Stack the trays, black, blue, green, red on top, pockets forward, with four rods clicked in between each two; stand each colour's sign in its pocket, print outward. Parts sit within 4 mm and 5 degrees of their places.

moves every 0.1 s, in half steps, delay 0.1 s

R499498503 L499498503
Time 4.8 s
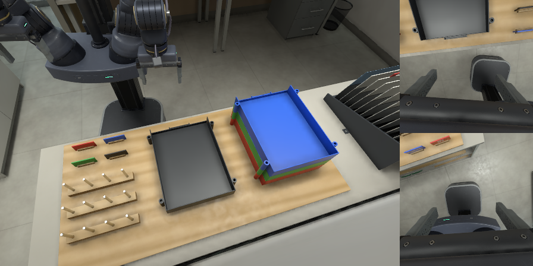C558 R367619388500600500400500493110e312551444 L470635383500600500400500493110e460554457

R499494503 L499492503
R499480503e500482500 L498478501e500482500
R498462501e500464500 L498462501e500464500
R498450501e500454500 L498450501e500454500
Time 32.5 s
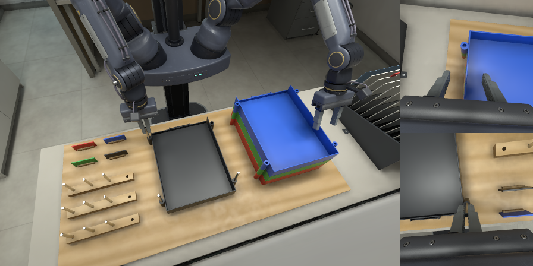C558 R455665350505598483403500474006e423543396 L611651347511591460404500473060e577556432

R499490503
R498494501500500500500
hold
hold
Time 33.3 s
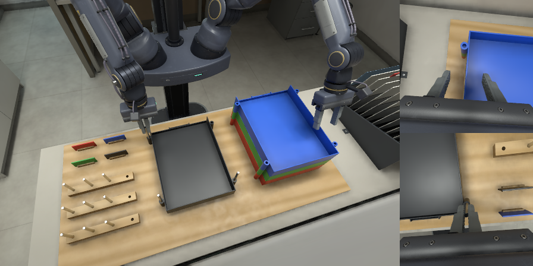C558 R455665350505598483403500474009e424543396 L611650347511591460404500473060e577555432

R499494503
R498490501
R498474501
R497456499
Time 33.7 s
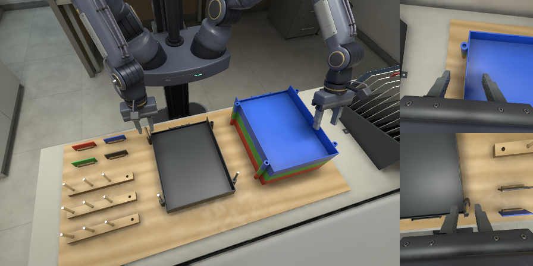C558 R455664350505599483403500474030e423543396 L611650347511591460404500473060e577555432

R491442494
R482442483500502500500
R464458456500506500500
R446476432500508500500
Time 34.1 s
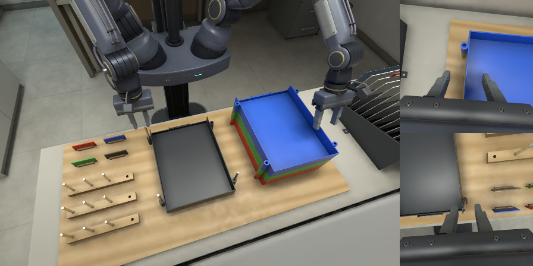C558 R453652347505598483403500475030e418540403 L611650347511591460404500473060e577555432

R437494422500510500500
R435502418500514500500
R437512422500514500500
R435520423500514500500
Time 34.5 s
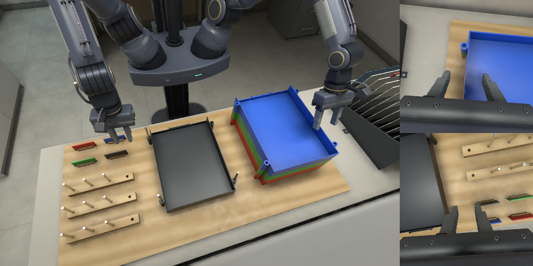C558 R439652328503599483401501484030e415545395 L611650347511591460404500473060e577555432

R435530423498514501500
R442540428498512501500
R453552442498510501500
R466558458498508501500
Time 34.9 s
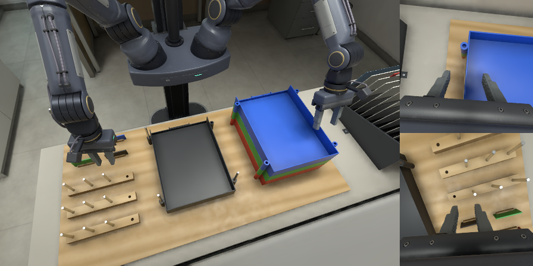C558 R427660313501599483400500493030e414554383 L611650347511591460404500473060e577555432

R480558477498506501500
R492552491
R499538498
R498524501
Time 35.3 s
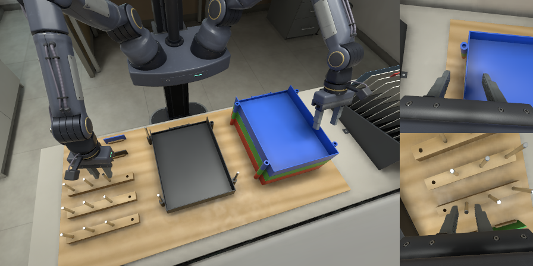C558 R424671309500599483400500496030e415561377 L611650347511591460404500473060e577555432

R499510503499500498500
hold
hold
hold
R501498502500500500470
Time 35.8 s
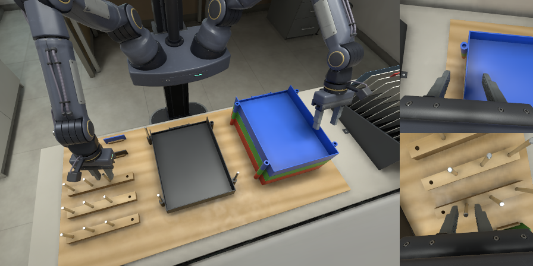C558 R424673309501598483400500496030e414561376 L611650347511591460404500473060e577555432

hold
R498500501
hold
hold
hold
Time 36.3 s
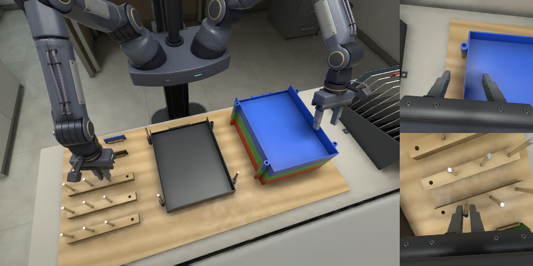C558 R424673309501598483400500496007e414561376 L611650347511591460404500473060e577555432

hold
hold
R499486503
R499462503
R502434503e491474527
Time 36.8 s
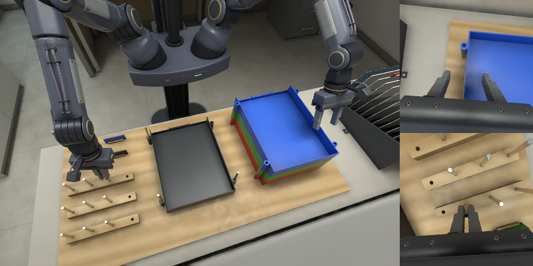C558 R424671309501598483400500496006e414561376 L611650347511591460404500473060e577555432

R506412506500498500500
R523408516500494500500
R550416532500490500500
R571436547501486502500
